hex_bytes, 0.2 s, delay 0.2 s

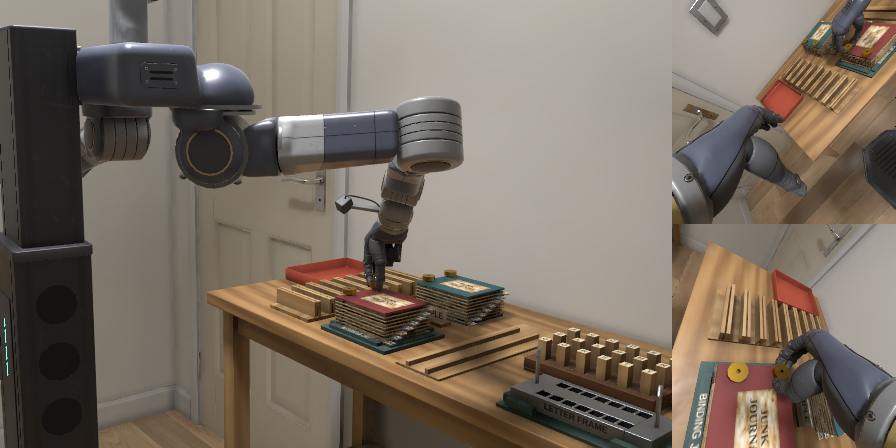R 86 367 1411, 0 100 0, -18 0 98, 18, tips 15 29 124, 23 63 126, 6 62 126, -10 42 56, -22 42 51. L -266 184 1586, -10 99 -7, -92 -12 -37, 96, tips 15 12 123, 21 -106 124, 4 -106 125, -13 -107 122, -28 -104 102. Base. Camera 443, 0 18 98, 100 -2 0

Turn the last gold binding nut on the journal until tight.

80B8027FF7FA809A08F6F8008008008008008008008008008008008008008008007F6800803800800800000800800800800800800800800800800800800800800800800800800
